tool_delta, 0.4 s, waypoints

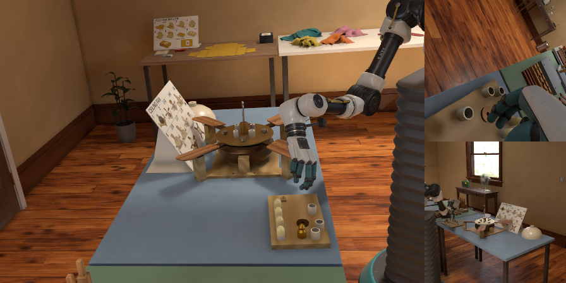R 210 657 1214, -24 97 -8, 32 0 -95, 33, tips 15 23 125, 24 71 125, 6 71 126, -10 41 66, -22 39 59. Base. Camera 1524, -4 38 92, 100 9 0

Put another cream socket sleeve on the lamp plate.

R500499500500500500499t500500500i500500500r500500500l500500500 B553592464
